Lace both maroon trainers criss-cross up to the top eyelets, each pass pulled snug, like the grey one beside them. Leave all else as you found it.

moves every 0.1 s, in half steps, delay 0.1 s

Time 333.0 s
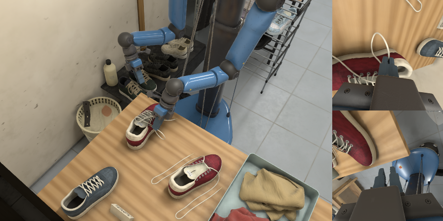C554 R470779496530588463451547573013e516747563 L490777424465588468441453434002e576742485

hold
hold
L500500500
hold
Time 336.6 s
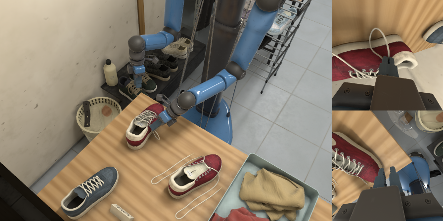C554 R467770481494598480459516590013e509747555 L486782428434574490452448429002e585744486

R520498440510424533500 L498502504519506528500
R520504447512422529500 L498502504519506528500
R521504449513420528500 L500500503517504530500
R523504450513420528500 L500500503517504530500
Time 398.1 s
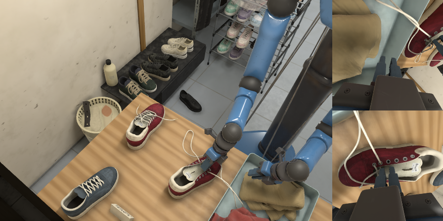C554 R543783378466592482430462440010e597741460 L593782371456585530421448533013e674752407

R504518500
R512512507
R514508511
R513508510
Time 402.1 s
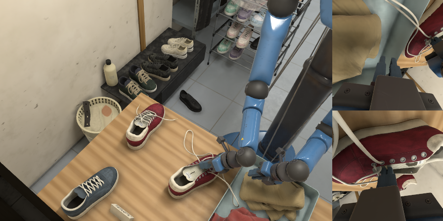C554 R540785383436574519436462434002e600736449 L593782370456585530421448533013e674752407

R473482528
R471492532
R475500527
R480502521500500500511
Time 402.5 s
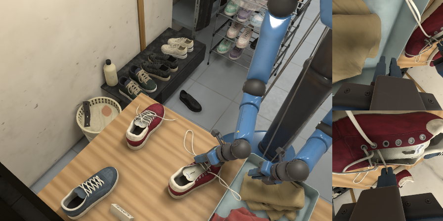C554 R534782389436575519436462433002e599738454 L593782371456585530421448533013e674752407

R490502513
hold
hold
R502498497499500497500
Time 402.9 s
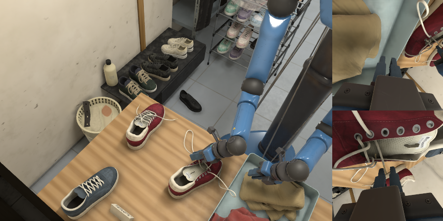C554 R532782392436575519436462433013e598739455 L593782371456585530421448533013e674752407

R513500487498500485500
R524502475495498474500
R527506472491492476500
R520512475485486482500
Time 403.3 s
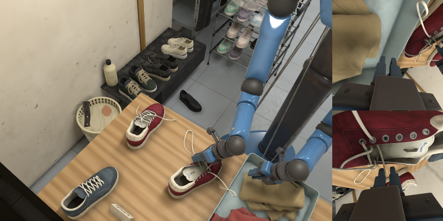C554 R535782389444581517433468433013e597737453 L593782371456585530421448533013e674752407

R517514480481484486500
R515510483477486488500
R513506487477486488500
R508502491479488488500
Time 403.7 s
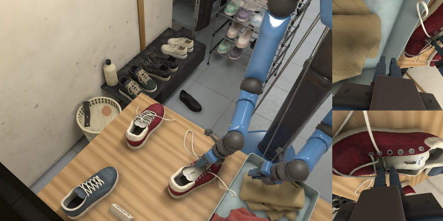C554 R539785383454589497437465431013e598741459 L593782371456585530421448533013e674752407

R503500495486492492500
R501500498
hold
hold
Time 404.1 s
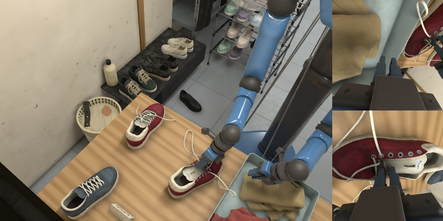C554 R540785382459590487438462431013e598742462 L593782371456585530421448533013e674752407

R501500503510508506500
R499502506519514511500
R500504504522516513500
R498504503521516512500
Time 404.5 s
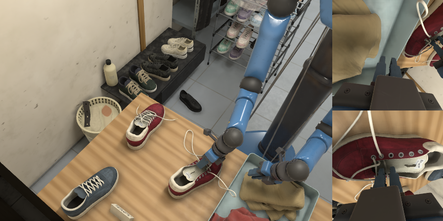C554 R540786383455589496436465431013e598741458 L593782371456585530421448533013e674752407

R499502502514510508500
hold
hold
R499500502501500498487
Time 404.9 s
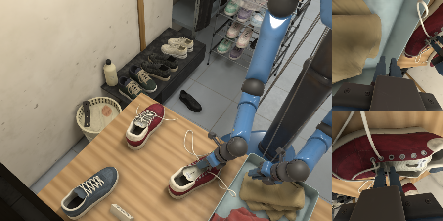C554 R540786383449586509433467433013e598738453 L593782370456585530421448533013e674752407

hold
R500500500500500500500
hold
hold
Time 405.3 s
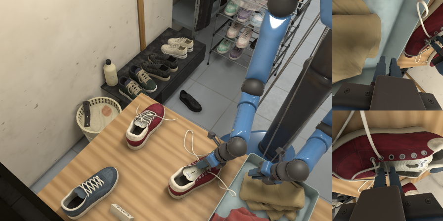C554 R539786383450586509433468433008e597737453 L593782371456585530421448533013e674752407

hold
hold
R502494504
R503488507
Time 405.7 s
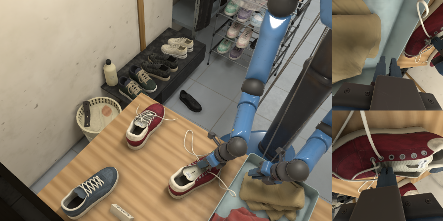C554 R540786383450586509433468433003e598738453 L593782371456585530421448533013e674752407

R499482513
R495480520
R495488516
R499496506
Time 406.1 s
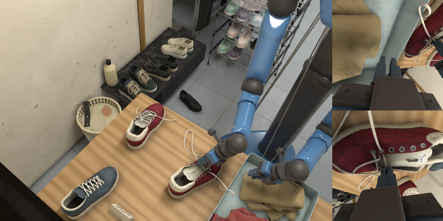C554 R539783386450586509433468433003e598739456 L593782371456585530421448533013e674752407

hold
hold
R490480529499506506500
R479462562498512511500
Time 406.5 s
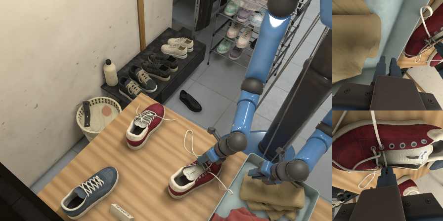C554 R539782387450586509433468433003e598739456 L593782370456585530421448533013e674752407

R473452587498514511500
R469448601499516509500
R465452608500516504500
R462458608498514499500
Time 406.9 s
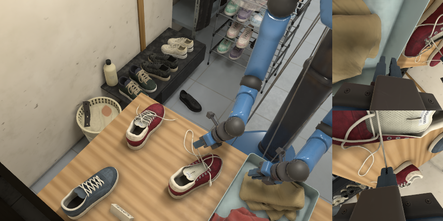C554 R533771407445582513429462441003e600746469 L593782371456585530421448533013e674752407

R461462610499510495500
R461464610497508493500
R461466610497508493500
R463466611496506495500
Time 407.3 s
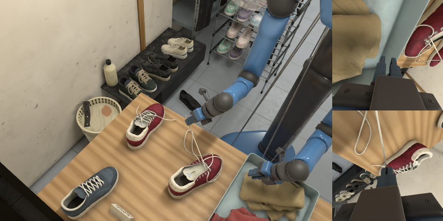C554 R524763431449585515423463448003e599748480 L593782370456585530421448533013e674752407

R463466611496506495500
R464466609495504497500
R462466608496504500500
R461466610497504501500
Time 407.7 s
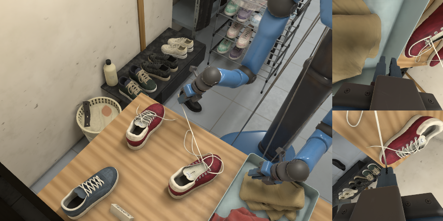C554 R516756455453587512420463452003e598749487 L593782371456585530421448533013e674752407

R463466611499502502500
R464466609500502504500 L497498501499498497500
R465466605500502504500 L485488498496492488500
R465470596500502504500 L470474496487482478500
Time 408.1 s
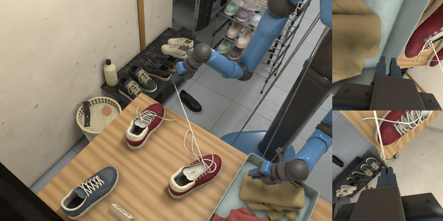C554 R509749477452587512420462454003e595749491 L593782371457585530421448533013e673752407

R472480577500502504500 L446460493474468470500
R478488559 L427450493463466468500
R482496545 L420458505454498479500
R486500534498500499500 L422476516453538488500
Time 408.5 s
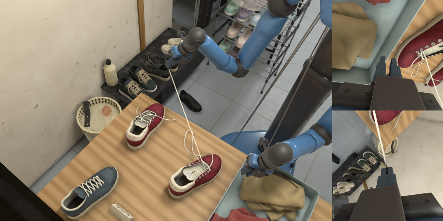C554 R503744494449586511421459455003e591748495 L582774369472596506407471523013e662750402

R493500519 L437494523460562492500
R503500507 L453506523469574493500
R519506504498504499500 L462512524472580492500
R534514509498510496500 L462512524475580492500
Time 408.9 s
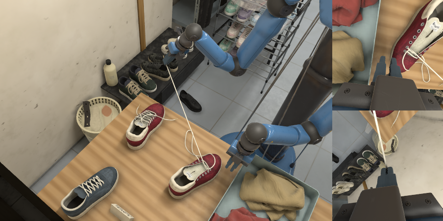C554 R501745499450586511420459455003e589748497 L567772374477596487424490564013e651748403

R555526517497514493500 L462512524476580490500
R572538525496518491500 L462512524474580489500
R584544527495522490500 L465512523474578489500
R588544528493524489500 L464512525474578489500
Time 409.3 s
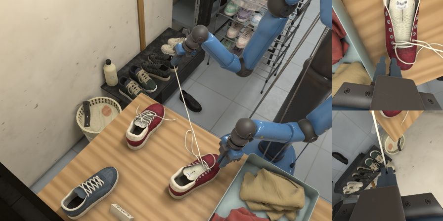C554 R515751503456589514414462467003e604751498 L558775380474595482482514597013e646746405

R583542525495522490500 L463512522472578488500
R569536521496518491500 L463512522473578486500
R549524516497512493500 L462512524473578486500
R529516510498508496500 L463512522473578486500
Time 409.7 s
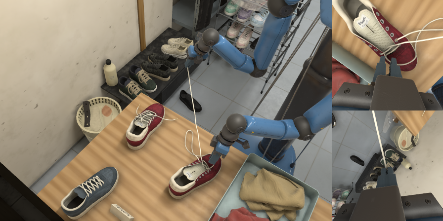C554 R532760508465592516407468482003e619752499 L550778385472594479541532585013e642744407

R513508506 L469510521475568487500
L474508517480556490500
L481506512485540493500
L489504507490524497500
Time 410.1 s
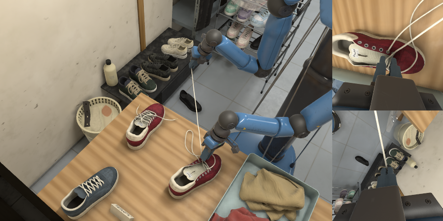C554 R534761509466593516406468484003e621752499 L543780389470593477576538553013e639743408

L495500504496512500500
hold
hold
hold
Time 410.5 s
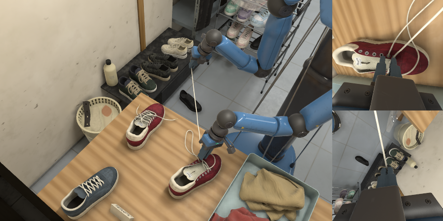C554 R534761509466593516406468484003e621752499 L542780390469592476582539542013e638743408

hold
hold
hold
hold
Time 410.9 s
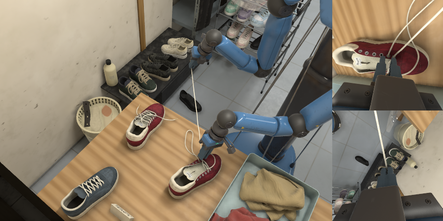C554 R534761509466593516406468484003e621752499 L542780390469592476582539542013e638743408

hold
L500500500
hold
hold
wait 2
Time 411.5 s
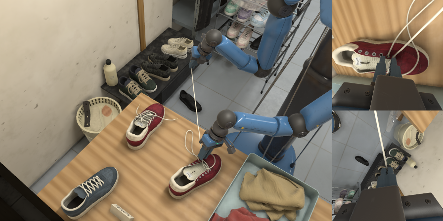C554 R534761509466593516406468484003e620752499 L542780390469592476582539542013e638743408

hold
hold
hold
hold
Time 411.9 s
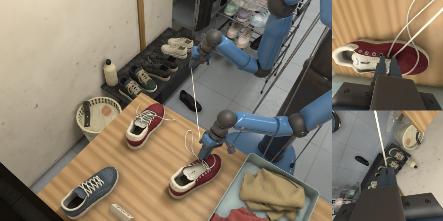C554 R534761509466593516406468484003e621752499 L542780389469592476582539542013e638743408

hold
hold
hold
hold
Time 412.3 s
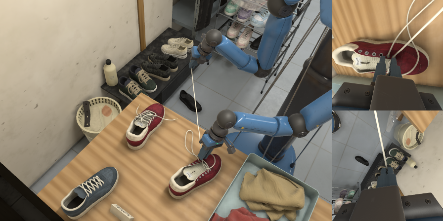C554 R534761509466593516406468484003e621752499 L542780389469592476582539542013e638743408

hold
hold
hold
hold
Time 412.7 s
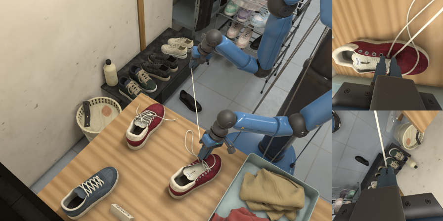C554 R534761509466593516406468484003e621752499 L542780389469592476582539542013e638743408

hold
hold
hold
hold
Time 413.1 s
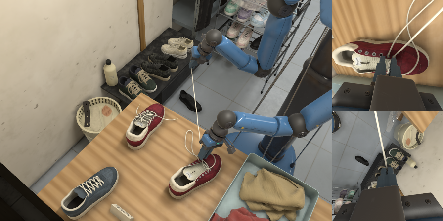C554 R534761509466593516406468484003e621752499 L542780389469592476582539542013e638743408

hold
hold
hold
hold
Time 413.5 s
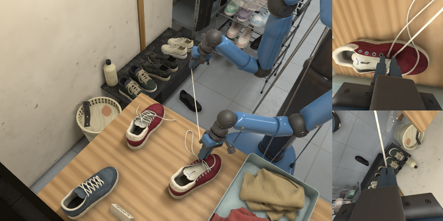C554 R534761509466593516406468484003e621752499 L542780389469592476582539542013e638743408

hold
hold
hold
hold
